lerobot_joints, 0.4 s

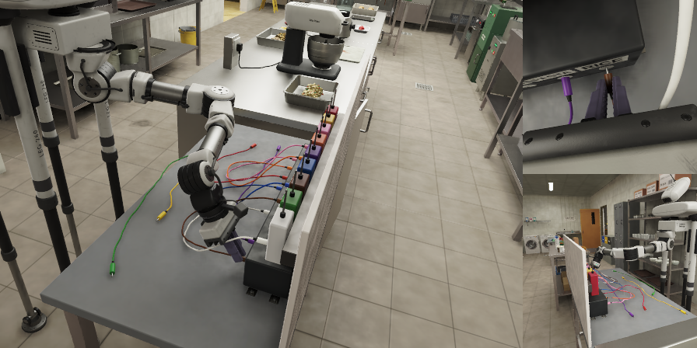R joints -21 85 94 100 125 82 -82, 798 -252 48, 50 1 -87, -1 -100 -1, 10. Torso joints 667. Base. Camera 1002 -885 717, -22 81 -55, 95 31 9
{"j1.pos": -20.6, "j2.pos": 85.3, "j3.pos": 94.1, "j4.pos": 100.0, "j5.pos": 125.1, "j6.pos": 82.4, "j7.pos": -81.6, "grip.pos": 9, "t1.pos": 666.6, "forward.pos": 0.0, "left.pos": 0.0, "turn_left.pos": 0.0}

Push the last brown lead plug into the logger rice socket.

{"j1.pos": -20.0, "j2.pos": 85.3, "j3.pos": 94.0, "j4.pos": 97.1, "j5.pos": 124.8, "j6.pos": 81.3, "j7.pos": -79.7, "grip.pos": 0, "t1.pos": 666.5, "forward.pos": 0.0, "left.pos": -0.1, "turn_left.pos": 0.0}
